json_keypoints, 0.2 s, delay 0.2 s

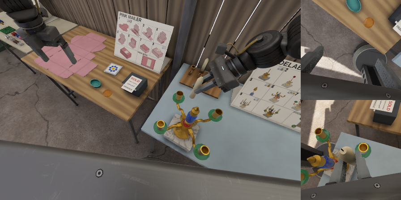R 429 -133 272, -9 63 -77, 99 14 0, 20. L 474 421 315, 0 0 -100, 0 -100 0, 110. Base. Camera 120 8 634, 54 7 -84, 12 -99 0
{"right": {"points": [439.3, -208.9, 364.4, 409.3, -135.4, 272.2, 448.6, -130.0, 272.3]}, "left": {"points": [474.1, 421.2, 434.6, 474.0, 356.2, 314.6, 474.1, 486.2, 314.6]}, "base": [0.0, 0.0, 0.000]}

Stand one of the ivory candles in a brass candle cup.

{"right": {"points": [464.3, -169.2, 351.4, 444.1, -94.4, 259.3, 464.0, -91.7, 259.3]}, "left": {"points": [474.0, 421.5, 434.5, 474.0, 356.5, 314.5, 474.0, 486.5, 314.5]}, "base": [0.0, 0.0, 0.001]}
